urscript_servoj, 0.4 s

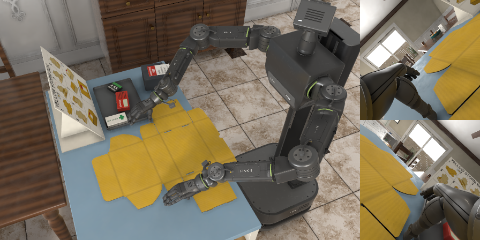R joints 85 41 -107 79 27 -30 77, 704 -206 848, 37 5 -93, 92 13 37, 81, tips 12 -10 103, 18 89 104, 3 90 105, -11 90 102, -24 88 86. L joints 85 41 -107 77 29 -27 75, 709 220 848, 37 -5 -93, -92 13 -37, 81, tips 12 10 103, 18 -89 104, 3 -90 105, -11 -90 102, -24 -88 86. Torso joints 649. Base. Camera 958 852 2046, -26 -62 -74, -92 40 -1
servoj([1.4875, 0.7106, -1.8681, 1.3814, 0.4797, -0.5183, 1.3365]) # right
rq_move(0) # right
set_thumb([0.012, -0.010, 0.103]) # right
set_index([0.018, 0.089, 0.104]) # right
set_middle([0.003, 0.090, 0.105]) # right
set_ring([-0.011, 0.090, 0.102]) # right
set_little([-0.024, 0.088, 0.086]) # right
servoj([1.4901, 0.7210, -1.8746, 1.3492, 0.5014, -0.4765, 1.3062]) # left
rq_move(0) # left
set_thumb([0.012, 0.010, 0.103]) # left
set_index([0.018, -0.089, 0.104]) # left
set_middle([0.003, -0.090, 0.105]) # left
set_ring([-0.011, -0.090, 0.102]) # left
set_little([-0.024, -0.088, 0.086]) # left
set_torso([0.649])
set_base([0.000, 0.000, 0.0000])

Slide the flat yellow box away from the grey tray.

servoj([1.4583, 0.6903, -1.8629, 1.3384, 0.4628, -0.4972, 1.3442]) # right
set_thumb([0.013, -0.011, 0.103]) # right
servoj([1.4650, 0.7024, -1.8694, 1.3123, 0.4897, -0.4594, 1.3113]) # left
set_thumb([0.013, 0.010, 0.103]) # left
set_torso([0.648])
